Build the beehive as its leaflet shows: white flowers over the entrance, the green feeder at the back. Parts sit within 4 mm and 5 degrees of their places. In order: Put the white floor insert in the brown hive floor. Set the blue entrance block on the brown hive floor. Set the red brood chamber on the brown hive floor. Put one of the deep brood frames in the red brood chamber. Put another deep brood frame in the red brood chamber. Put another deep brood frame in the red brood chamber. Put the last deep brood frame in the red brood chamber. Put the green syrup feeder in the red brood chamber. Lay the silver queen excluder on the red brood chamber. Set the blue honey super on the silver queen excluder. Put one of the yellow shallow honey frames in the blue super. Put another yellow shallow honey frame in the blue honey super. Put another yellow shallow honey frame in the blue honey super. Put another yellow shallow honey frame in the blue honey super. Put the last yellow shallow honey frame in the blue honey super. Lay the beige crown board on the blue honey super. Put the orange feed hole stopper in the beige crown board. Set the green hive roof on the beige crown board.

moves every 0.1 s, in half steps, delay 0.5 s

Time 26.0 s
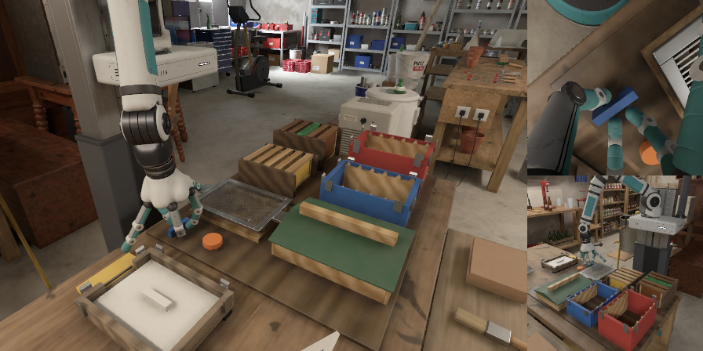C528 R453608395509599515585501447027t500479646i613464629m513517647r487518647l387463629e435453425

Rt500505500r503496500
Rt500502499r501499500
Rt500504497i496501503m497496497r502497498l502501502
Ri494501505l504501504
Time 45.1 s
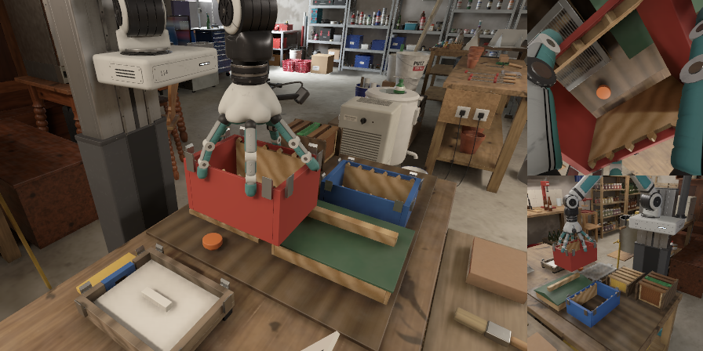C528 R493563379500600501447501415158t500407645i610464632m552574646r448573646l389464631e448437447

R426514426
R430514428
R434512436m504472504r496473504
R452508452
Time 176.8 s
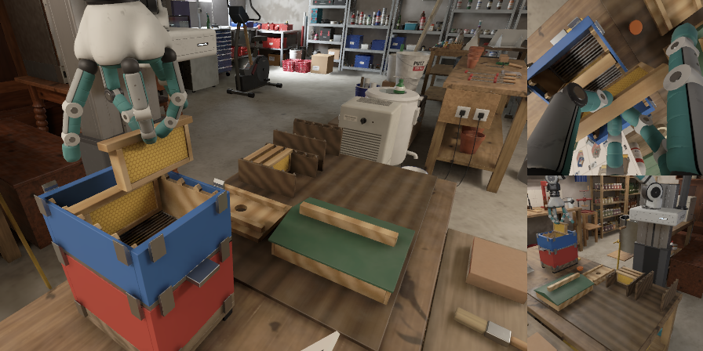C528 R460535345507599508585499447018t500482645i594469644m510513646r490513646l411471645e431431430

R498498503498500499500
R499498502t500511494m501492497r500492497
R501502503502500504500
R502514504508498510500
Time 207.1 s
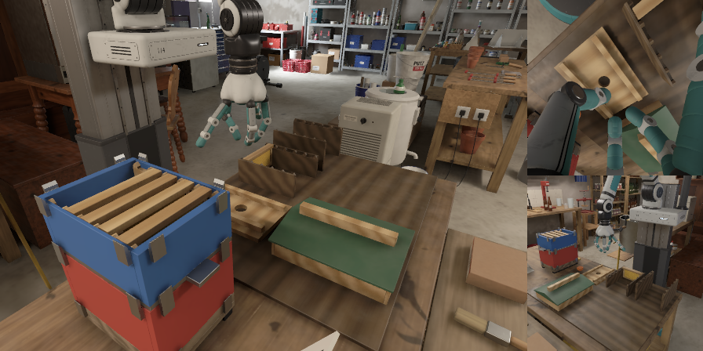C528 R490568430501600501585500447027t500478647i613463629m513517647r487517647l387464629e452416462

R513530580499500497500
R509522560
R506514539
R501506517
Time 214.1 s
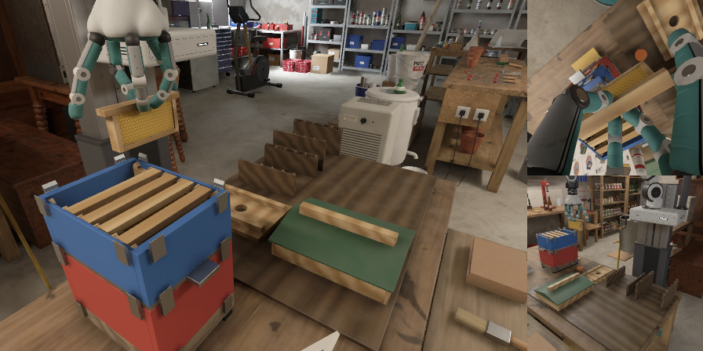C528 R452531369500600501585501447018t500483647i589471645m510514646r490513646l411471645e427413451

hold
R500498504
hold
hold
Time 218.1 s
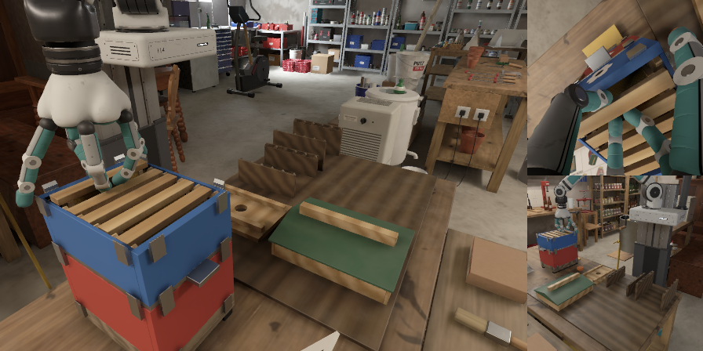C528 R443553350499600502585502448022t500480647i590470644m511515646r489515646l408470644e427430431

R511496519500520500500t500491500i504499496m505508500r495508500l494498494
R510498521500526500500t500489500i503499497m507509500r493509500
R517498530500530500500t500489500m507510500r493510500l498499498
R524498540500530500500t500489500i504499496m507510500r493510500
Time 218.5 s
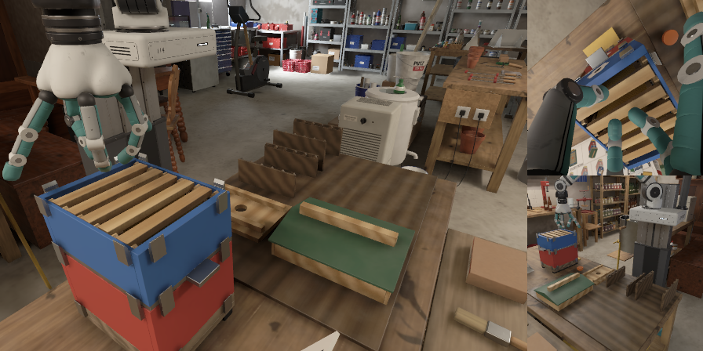C528 R445545353499600501585501448034t500474647i605466636m515520646r485520646l397466637e427425435

R528498544500530500500t500489500m507510500r493510500l495499496
R529500547500532500500t500489500m507510500r493510500l496499496
R527500546500532500500t500488500i502499498m508510500r492510500
R527502546500530500500t500488500m508510500r492510500l498499498
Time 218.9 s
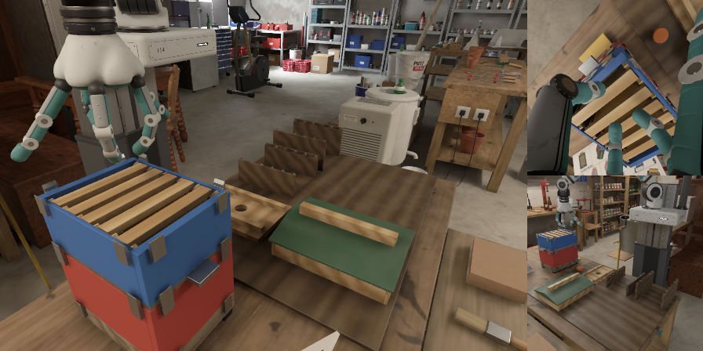C528 R448544357499600501577502436049t500467647i610464632m519526647r481526647l392465633e428423438

R527500546500530500500t500488500i504499497m507510500r493510500
R527500546500530500500t500489500i503499497m507510500r493510500
R528500544498530499500t500489500i502500498m507510500r493510500
R527504546498530499500t500489500m507510500r493510500
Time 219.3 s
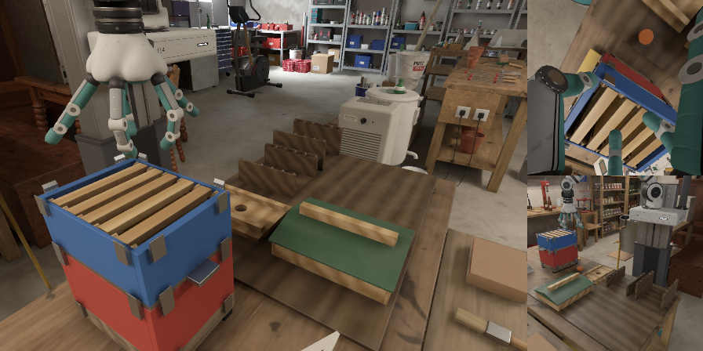C528 R454544366499600501559502419077t500453647i610464631m527537647r473538647l389464631e430419443

R527508546501530498500t500489500m507510500r493510500
R525514542501528498500t500489500m507510500r493510500
R523524538500526500500t500490499m506508499r494508499
R523530534500524500500
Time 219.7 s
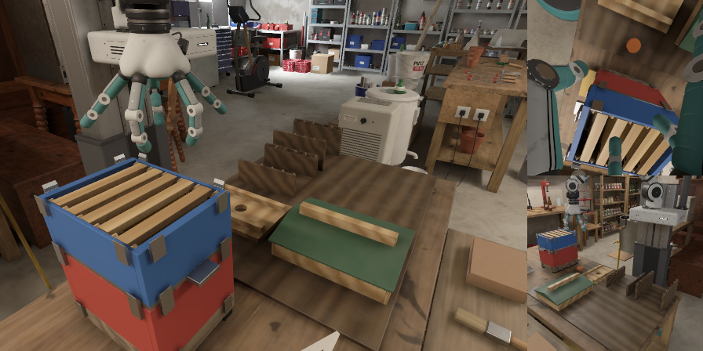C528 R460544376499600501539502408105t500439647i612464630m535549647r465549647l387463629e432416448

R518536531500522500500t500497500
R516540527500520500500m501501500r499501500
R514544526501518498500
R513542525501516498500
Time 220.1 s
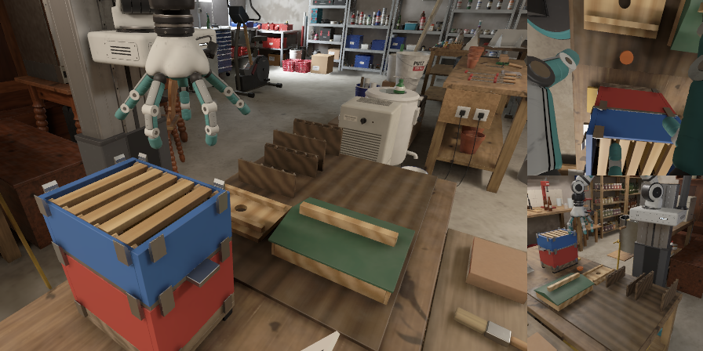C528 R466547385500600501517501401134t500425647i613464629m544561647r456561647l387463629e434414452

R513542525498514499500
R514544523498516499500
R513544525500516500500
R514542523500516500500
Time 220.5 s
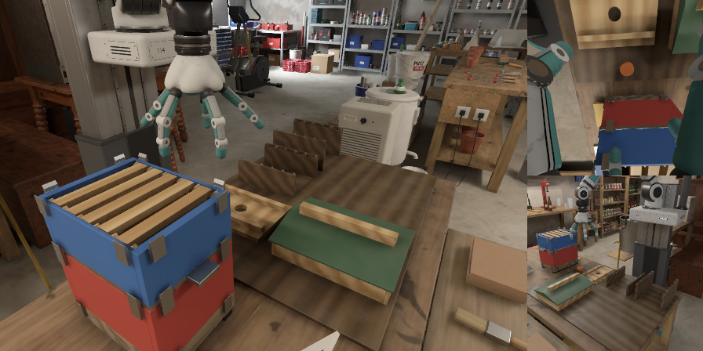C528 R471555392499600501499501400146t500419647i613464629m547566646r453566646l387463629e438416451

R514542523498516499500
R514544523498516499500
R514544523500516500500
R514542523500514500500
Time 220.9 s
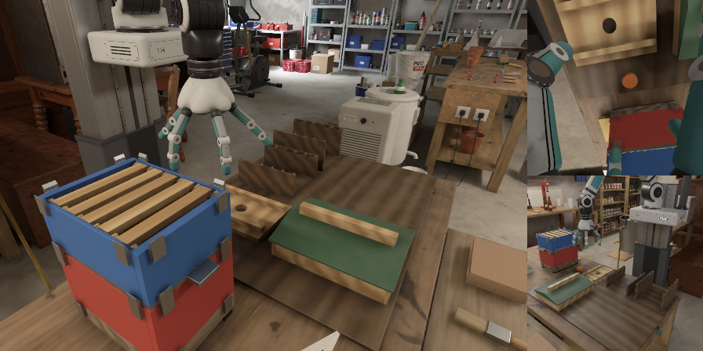C528 R474565397500600501487501401147t500419647i613464629m548566647r452566647l387463629e443420448

R513542525500514500500
R513544525499516497500
R514544523499516497500
R514542523500516500500
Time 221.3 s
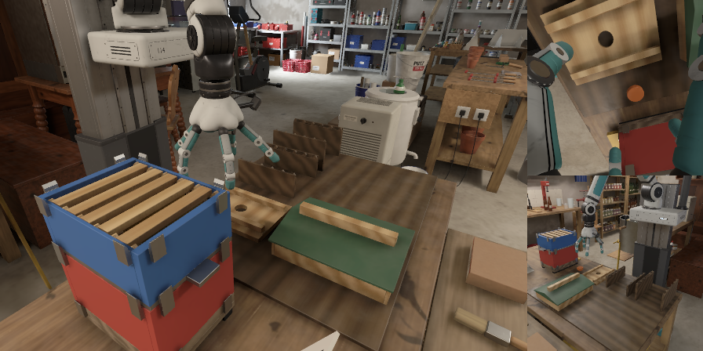C528 R477575402499600500474500403147t500419647i613464629m548566647r452566647l387463629e448425445

R514542523500516500500
R514542523498516499500
R510538521500514500500
R510530518500510500500
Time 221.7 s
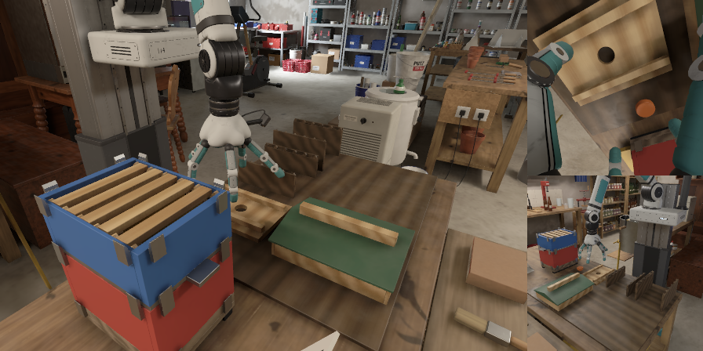C528 R481585407500600501463500407147t500419647i613464629m548566647r452566647l387463629e454430442

R505516510500506500500
hold
hold
hold
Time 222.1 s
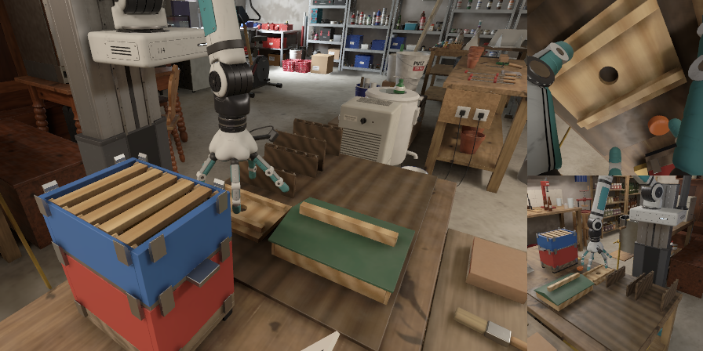C528 R484595412500600500452500413147t500419647i613464629m548566647r452566647l387463629e460437440

hold
R498500499
hold
hold
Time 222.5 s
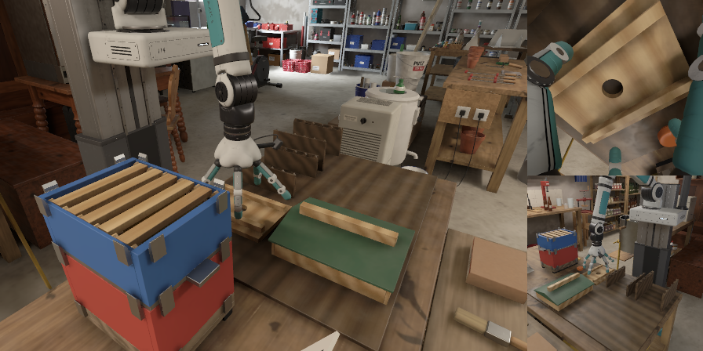C528 R485599414499600501447500415147t500419647i613464629m548566647r452566647l387463629e463440440

R497498501
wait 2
R498514499498500499500
R497530501
R499532502499502497500
R499526502
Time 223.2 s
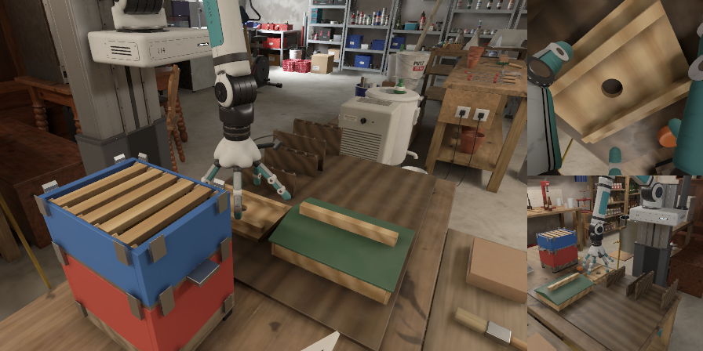C528 R485599414499600501447500415147t500419647i613464629m548566647r452566647l387463629e462441440

R497514501
R497504501
hold
Rt500502500m499499500r501498500
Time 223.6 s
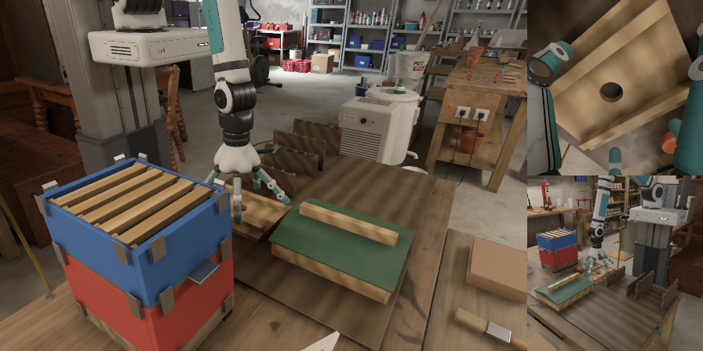C528 R485604414500600500447500415147t500419647i613464629m548566647r452566647l387463629e464443438

Rt500506500m497496500r503496500
Rt500509500m495493500r505493500
Rt500510500m494491500r506492500
Rt500508500m493491500r507491500
Rt500499500m493491500r507491500
Rt500499501i499500501m498497501r502497501l501500501
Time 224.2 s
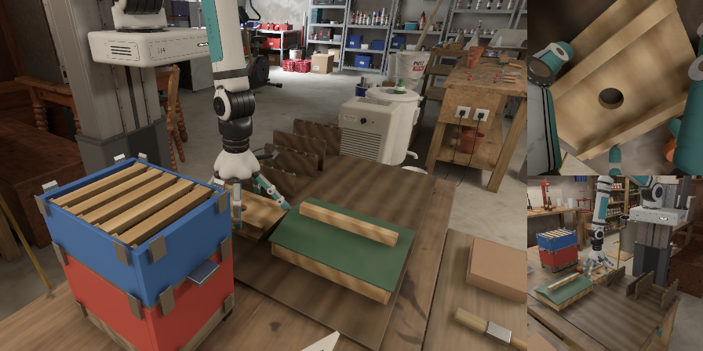C528 R485606414501600500446500416145t500420647i613464629m547565647r453565647l387463629e464446437

Rt500512501i495501505m494491501r506490501l503501503
Rt500527500i494502505m490485500r510484500l506502505
Rt500528499i494502505m489483499r511482499l507503506
Rt500531497i494502505m487477497r514477497l506502505
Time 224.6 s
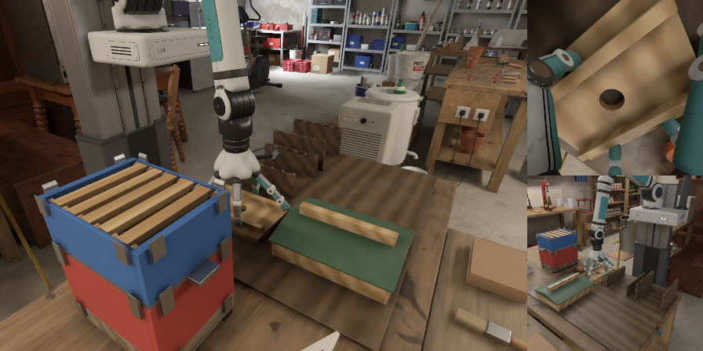C528 R485606414501600500446500416124t500429647i613464629m541556646r459557646l387463629e464446437

Rt500532496i494502505m487476497r513476497l506502505
Ri494502505m488476497l506502505
Rt500531496i494502504m489476497r512476497l506502504
Rt500530497i495502504r511476497l503501502
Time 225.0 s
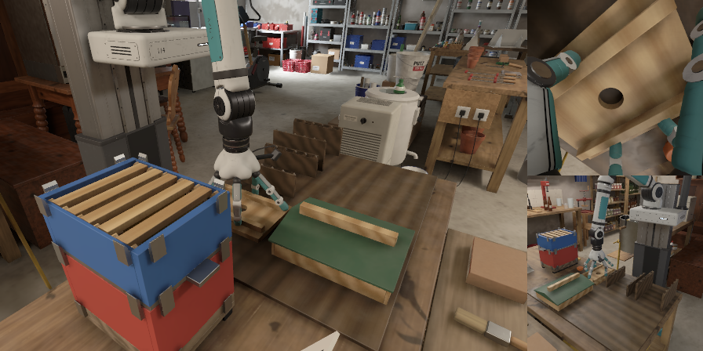C528 R485606414501600500447500416119t500429648i608465633m538554647r462554647l391465633e464446437

R499496502t500529498m491477498r510477498
R498480499t500528498i496501502m492478498r508478498l504501502
R498456496t500526498i500499500m493479498r507479498
R493430488i501499499m493480498
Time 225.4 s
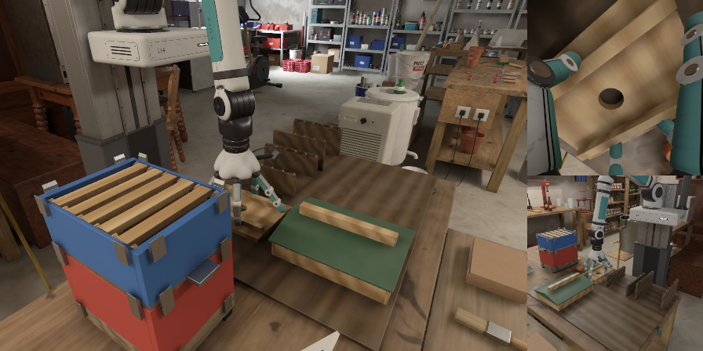C528 R485606414501600500446500416117t500430647i602467638m537553647r463553647l398467638e464446437

R487410480t500525499m494480498r506480498l504501502
R483402463m495481498r505481498l504501502
R478404450t500525499
R474408440t500524500m496482499r504482499l504501502
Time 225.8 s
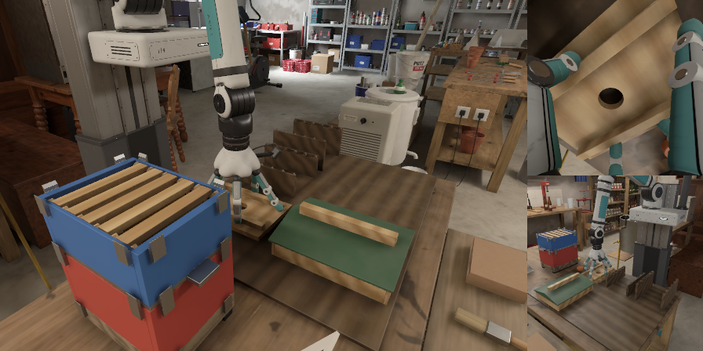C528 R485604414501600500446500416117t500429647i597469642m537553647r463553647l402468641e464445438

R474408440m497482499l503501501
R474408440t500523500r503482499
R474410440m498483499
R474410440
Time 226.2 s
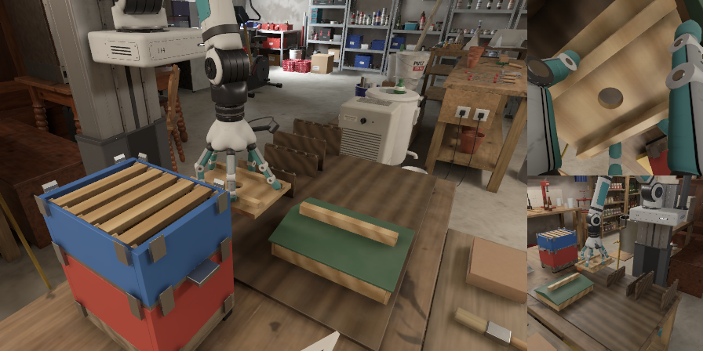C528 R483585407501600500447500415117t500428646i596468642m538552647r462552647l407470643e456432442

R472410439
R470418433t500531498m495479498r504479498
R468430424t500535496m494477497r506477497
R464454412t500536496m493476497r506476497
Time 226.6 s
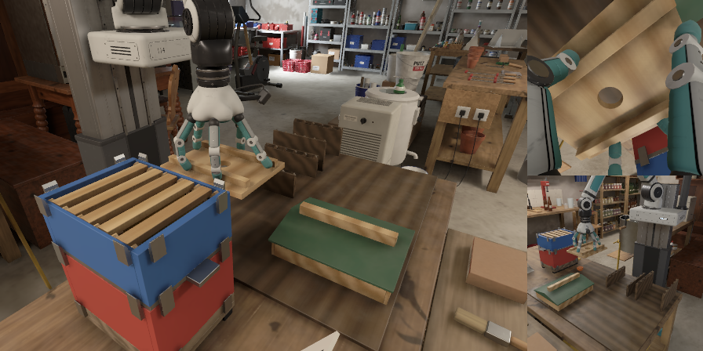C528 R477562392501600500447501415118t500427647i596468642m538551647r462552647l411471645e442420447

R459478405t500534497m494476497
R457492401r505475497
R457496401499498502500
R456500405
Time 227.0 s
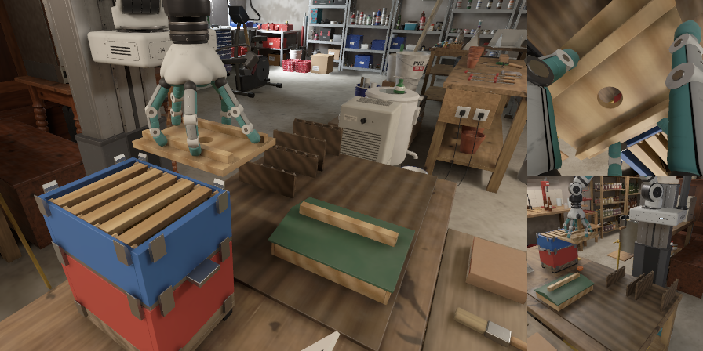C528 R471545377501600500447501415117t500427647i596468642m538551647r462551647l411471645e436417448

R461500413
R471498434m496476497r504475497
R481496459
R489496484
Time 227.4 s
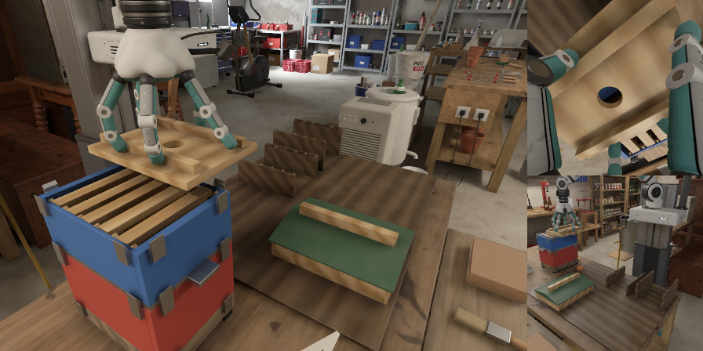C528 R463542358501600501447501415117t500427647i596468642m538550647r462551647l411471645e434423440

R497496498498500499500
hold
Rm497476497r503475497
hold
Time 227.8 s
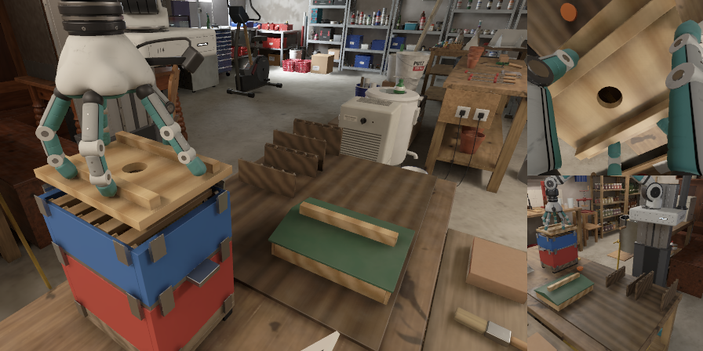C528 R456543340500600501447501415117t500427647i596468642m538550647r462550647l411471645e432433429

hold
R500496504
R501496506m499476497r502476497
hold
hold
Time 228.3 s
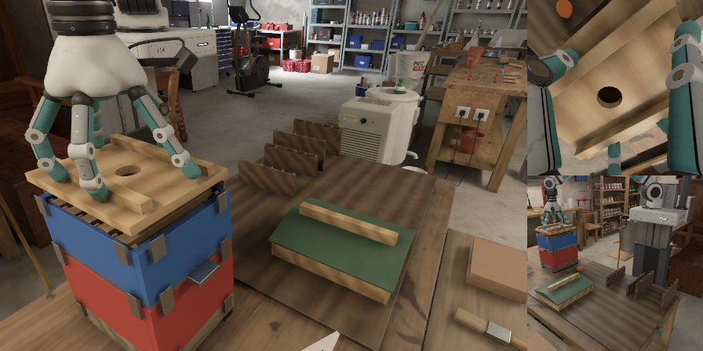C528 R455543338501600500447500415117t500427647i596468642m538550647r462550647l411471645e431435427

hold
R498506503
R498518503
R500520504m500476497r500475497
R501514503
R501512503
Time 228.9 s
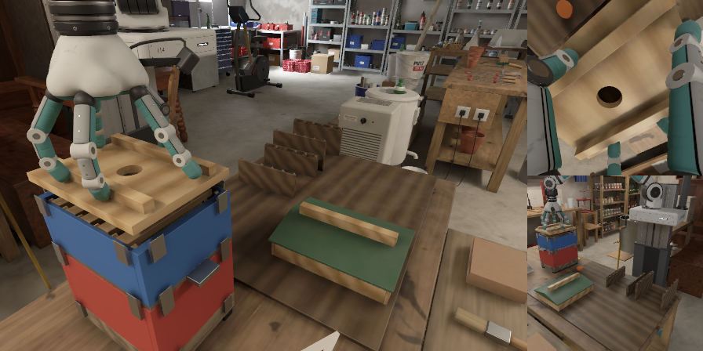C528 R455543339501600500447500415117t500427647i597468642m538550647r462550647l411471645e431435428

R498510503
R498504503
hold
hold
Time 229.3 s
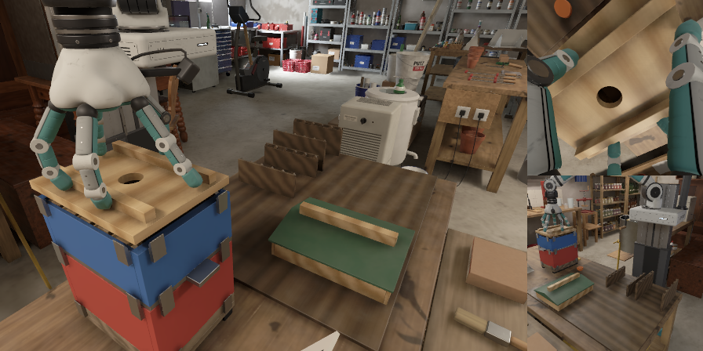C528 R455546339501600500447500415117t500426647i597468642m538550647r462550647l411471645e431436427

R501498503t500518500i501500499m498489499r502489499
Rt500499500i501500500m500500501r500500501
Rm501500500r499500500
R498498503m501500500r499500500
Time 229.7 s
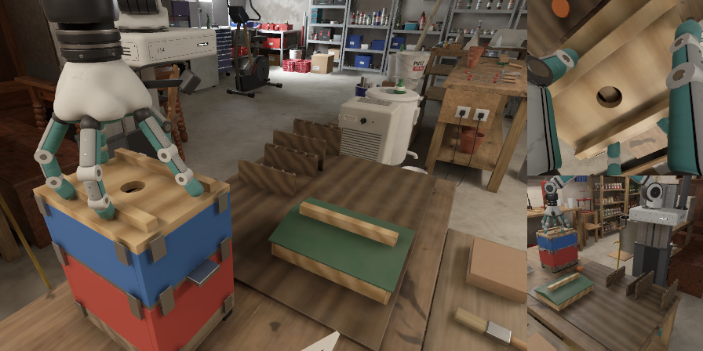C528 R455549339501600500447500415117t500426647i597468642m538550647r461550647l411471645e432437426

Rt500501500m501500500r499500500
Rt500500501m502501500r498501500l498500499
Rt500496500i501499499m504505500r496505500l497499499
Rt500493500i508497494m509512499r492512499l488496494
Ri510497492m507511500l487496492
Rt500498500i510497492m504507500r496507500l485495489
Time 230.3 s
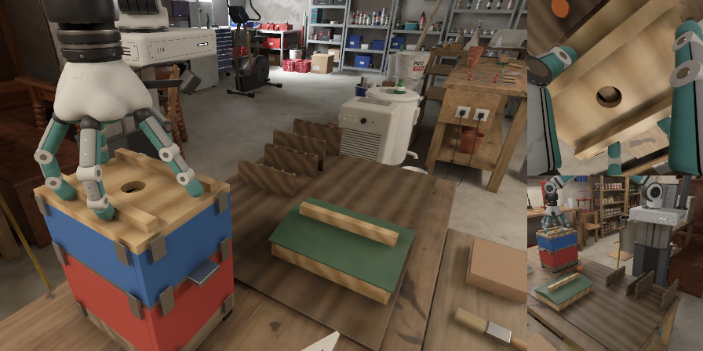C528 R455549339501600500447500415121t500423646i597468642m539551647r461551647l411471645e432437426

Rt500502500i509497492l488496490
Rt500503500i507498494r501500500l490497492
R501488503t500503500r501500500
R501470503t500503500
R502454508
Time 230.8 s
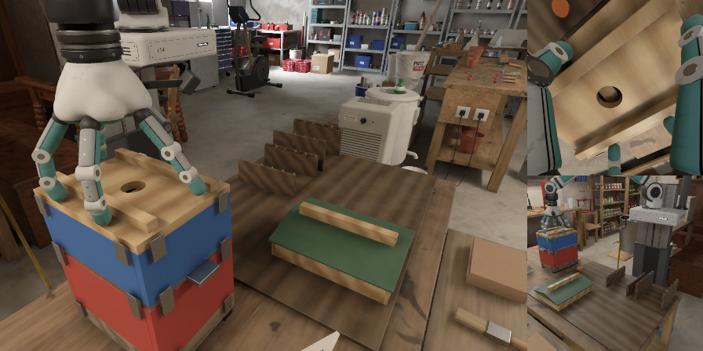C528 R455549339501600500447500415140t500417646i602466638m546561647r455561647l401468640e432437426

R504448517
R511456531502504501500t500503500m498498500r502497500
R518476545502510501500t500506500m496495500r504494500
R522492555500514500500t500509500m494492500r506492500
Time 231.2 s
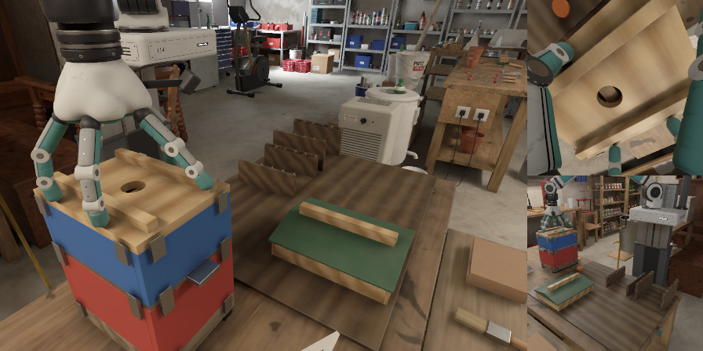C528 R456547339501600500447500415141t500420647i612464630m546563647r454563647l388464630e432436427

R523500557500514500500t500510500m493491500r507491500
R521502559500512500500t500508500m493491500r507491500
R521504559500510500500t500506500m493491500r507490500
R524504558500510500500t500505500m493491500r507490500
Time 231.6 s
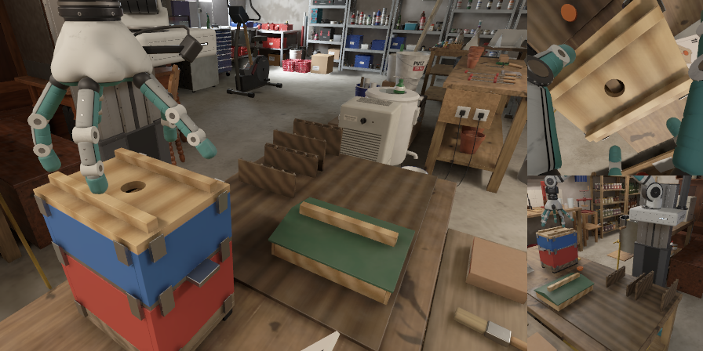C528 R457539342500600500446500416139t500422647i612464630m546563647r454563647l388464629e431431431

R524506558500512500500t500506500m493491500r507490500
R524504558500512500500t500507500m493490500r507490500
R523504557501512498500t500508500m493490500r507490500
R523508557501512498500t500508500m493490500r507490500
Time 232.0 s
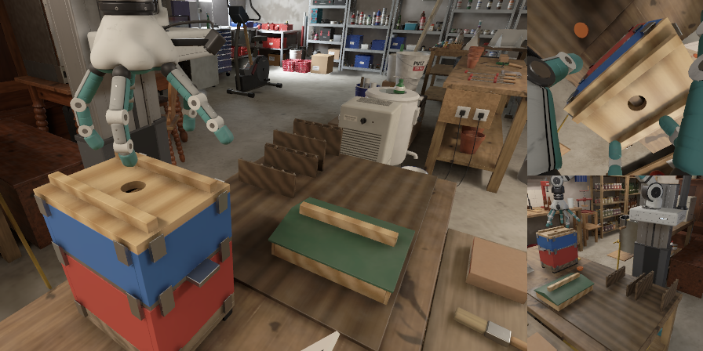C528 R462538354500600500438500421116t500433647i612464630m539553647r462553647l388464630e433424438

R522512555500510500500t500509500m493490500r507490500
R520522551500510500500t500510500m497496500r503496500
R517534544500508500500t500511500m497496500r503496500
R511546531500506500500t500512500m498497500
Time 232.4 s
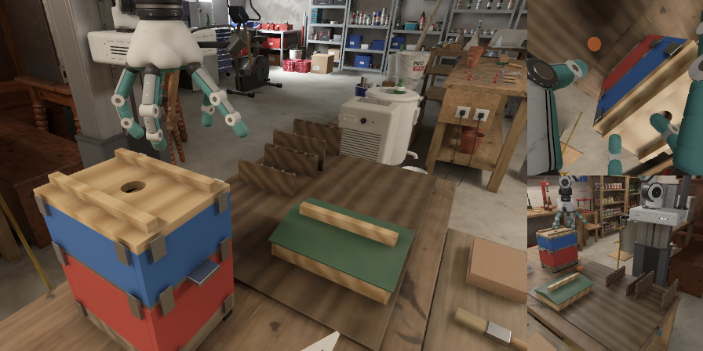C528 R467540366500600499432499427093t500440647i612464630m531543647r470541647l388464630e435419444

R505554518t500502499m498497499r502497499
R500558507t500509497i497501503m493490497r507491497l503501503
R498560503501500498500t500502500i501500499m499499500r501500500l499500500
R499560502t500503501i501500499r499502501
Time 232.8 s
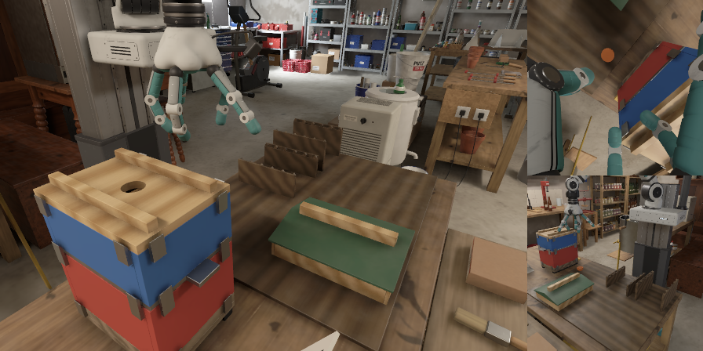C528 R472543378500600499426500433069t500451647i612464630m524532647r477531647l388464630e436416449

R497558501t500498501m502502501r498503501
R499558502t500501501m501502501r498502501
R499560502
R499560502l498499498
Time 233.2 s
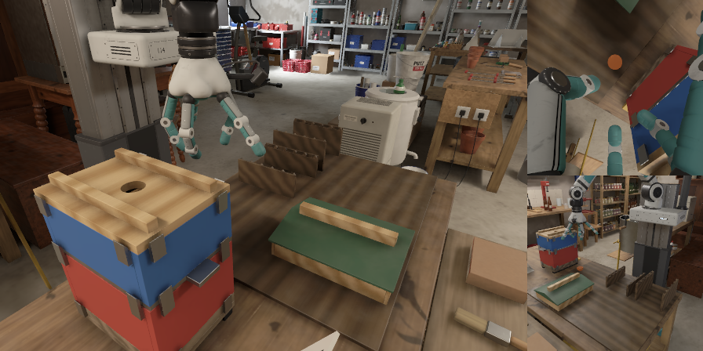C528 R474555383500600500424500435057t500460646i612464630m521528646r480527646l388464630e440420446

R497558501t500501500
R499558502
R498560503l500500499
R499560502
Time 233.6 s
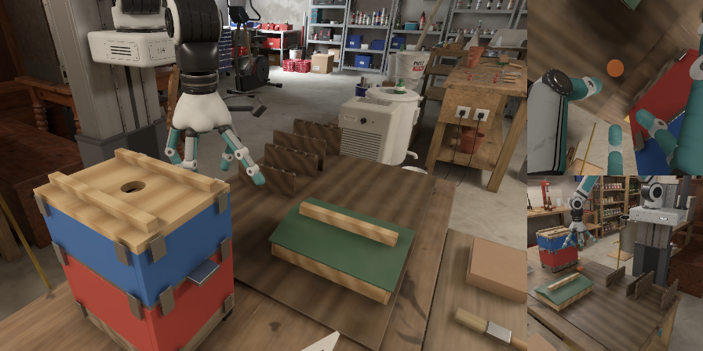C528 R474571383500600500424500435055t500463647i613464629m521528647r479528646l389464631e444429438

R499558502
R498554503
R499544502l499500500
R499528502l500500501
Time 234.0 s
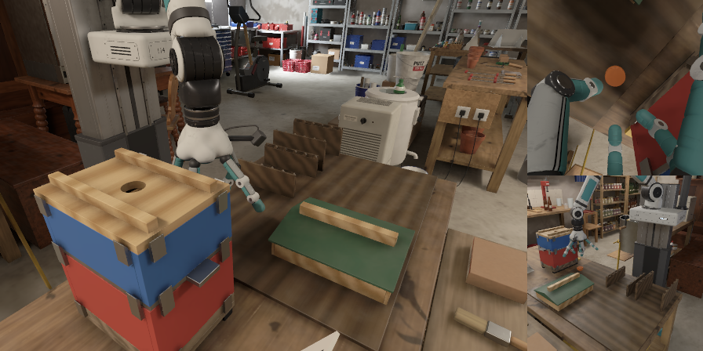C528 R474583383500600500424500435055t500464647i613464629m521529647r479529647l387463629e447435433

R499510502l500500501
R499500502
hold
hold
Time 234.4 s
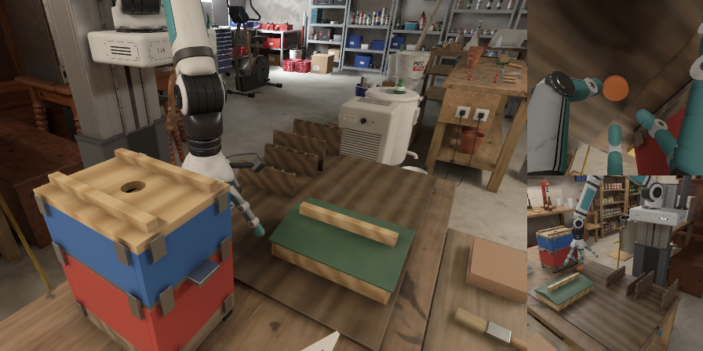C528 R474596383500600500424500435055t500464647i613464629m521529647r479529647l388464629e449445428

R499512502
R499528502
R497532501
R498528499499500502500
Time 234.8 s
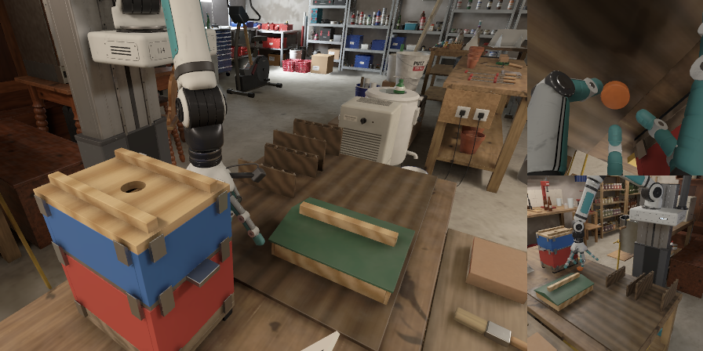C528 R474600383500600500424500435055t500464647i613464629m521529647r479529647l388464630e450448426

R500516500
hold
hold
Rt500502500m499498500r501498500
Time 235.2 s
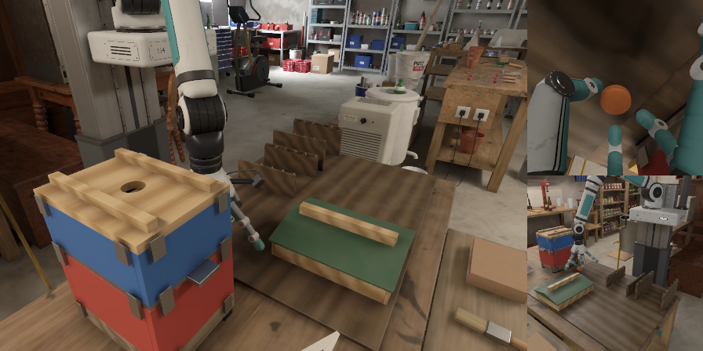C528 R474604383500600500424500435055t500464647i613464629m521529647r479529647l388464630e451450425

Rt500506500m497495500r503495500
Rt500509500m495492500r505493500
Rt500511500r507491500
Rt500506500m496495500r504496500
Rm498498499
